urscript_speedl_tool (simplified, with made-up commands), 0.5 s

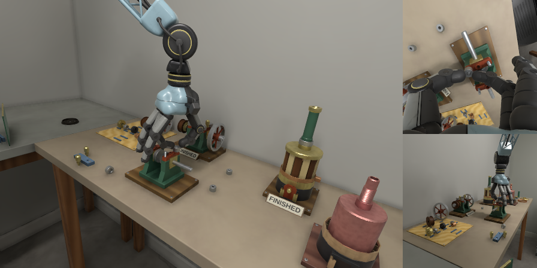R -49 275 594, 0 100 0, -89 0 -46, 11, tips 0 -21 158, 30 95 176, 0 14 161, -30 94 176. Base. Camera 1253, 3 36 93, 100 -9 0

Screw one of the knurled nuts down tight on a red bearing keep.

speedl(in_tool([-0.003, 0.001, -0.002, 0.00, 0.00, 0.02]), a=5)
rq_move(228)
set_thumb([0.000, -0.011, 0.006])
set_index([0.000, 0.017, -0.009])
set_middle([0.000, 0.022, 0.008])
set_ring([0.000, 0.017, -0.009])
set_base([0.000, 0.000, 0.000])
